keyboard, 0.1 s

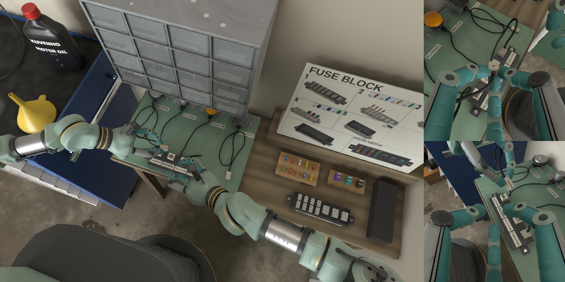R -100 766 230, -66 50 56, 75 50 44, 29, tips 0 -22 146, 20 11 147, -20 11 147. L -172 797 315, 77 63 6, 45 -47 -76, 5, tips 0 13 145, 14 -8 145, -1 -1 145. Base. Camera 1721, -1 92 39, 100 1 0

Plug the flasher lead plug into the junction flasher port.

R> s1 l1 x1 L> a3 f4 w1 k2 q4 j4 x5
